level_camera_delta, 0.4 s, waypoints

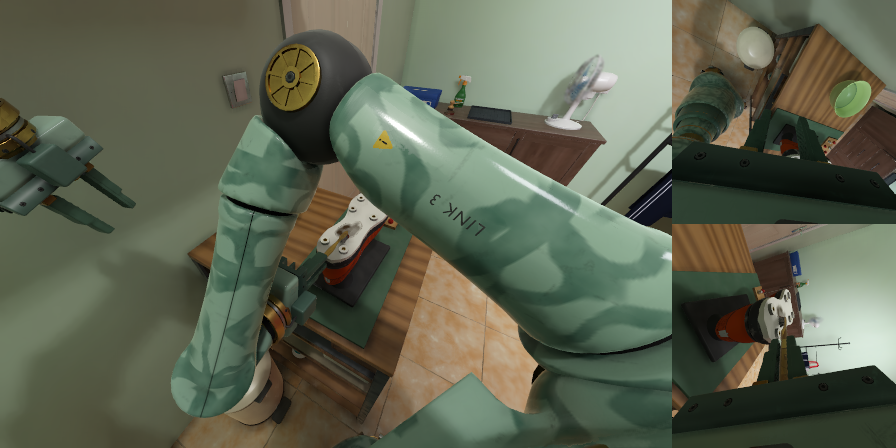R -30 332 257, 48 21 85, 10 -98 18, 10. L -332 213 257, 11 96 24, 22 -26 94, 36. Base. Head -26 43. Camera 554, 0 67 74, 100 0 0

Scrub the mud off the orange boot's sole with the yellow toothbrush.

R532504561496498502491 L501502504500500501500
